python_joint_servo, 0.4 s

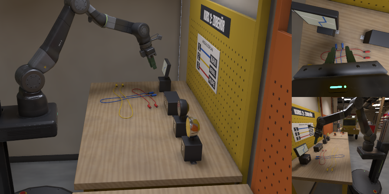R joints -21 45 63 -5 53 13, 718 162 183, 34 6 -94, 16 -99 0, 30. Torso joints 475. Base. Camera 252 -1690 744, 21 91 -37, 98 -22 1
arm.servo_j([-0.358, 0.778, 1.103, -0.081, 0.918, 0.232])
arm.gripper.move(0.030)
torso.move(0.475)
base.move(0.000, 0.000, 0.000)

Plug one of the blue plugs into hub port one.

arm.servo_j([-0.358, 0.784, 1.113, -0.082, 0.901, 0.234])
